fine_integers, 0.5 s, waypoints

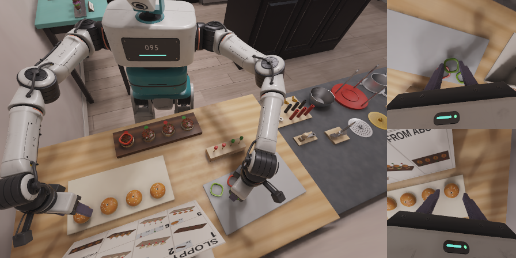R 650 -250 65, 0 0 -100, -10 -99 0, 74. L 610 298 46, 1 1 -100, 70 -72 0, 48. Base. Camera 774 89 736, -54 8 -84, 7 100 5
64959,-25011,6468,-31350,1643,-23,7435,61038,29824,4636,-29074,-11797,-176,4816,0,0,0

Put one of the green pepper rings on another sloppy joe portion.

64963,-25011,6464,-31353,1642,-29,7435,49592,14915,6504,-28289,-13679,-59,4508,-2,-2,-2
